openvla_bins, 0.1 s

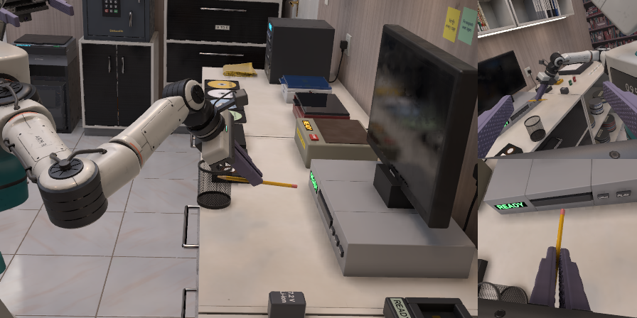R 34 38 1223, 52 58 63, 2 73 -68, 6. L -479 -353 1435, 64 39 -66, -77 33 -55, 128. Camera 632, 6 -92 -38

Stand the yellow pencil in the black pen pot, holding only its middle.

124 117 130 137 130 137 0 128 128 128 128 128 128 255
